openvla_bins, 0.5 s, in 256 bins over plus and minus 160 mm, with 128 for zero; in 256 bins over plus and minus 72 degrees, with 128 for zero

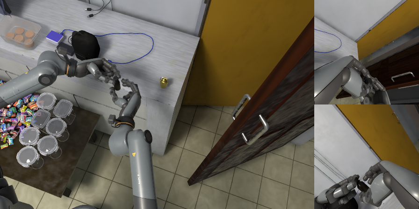R -135 -63 998, -57 -64 51, 82 -50 28, 32, tips 17 22 123, 26 70 125, 6 71 124, -13 40 66. L -149 -90 978, 81 58 -10, -48 54 -69, 3, tips 16 -33 123, 25 -60 124, 6 -45 63, -13 -42 57. Camera 1904, 4 -43 -90

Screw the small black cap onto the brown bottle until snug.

125 126 130 132 124 130 58 128 132 128 127 123 128 128 125 128 128 128 128 128 128 128 128 128 128 0 128 128 128 128 128 128 128 128 128 128 128 128
